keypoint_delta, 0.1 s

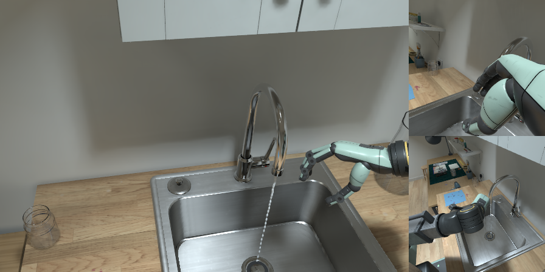R 237 515 482, -53 83 -13, -67 -32 67, 49, tips 15 15 124, 21 79 126, 4 79 125, -12 80 122. Camera 772, 2 63 77, 100 -3 0

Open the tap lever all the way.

R539524564475488492488488515t500500500i500500500m500500500r500500500
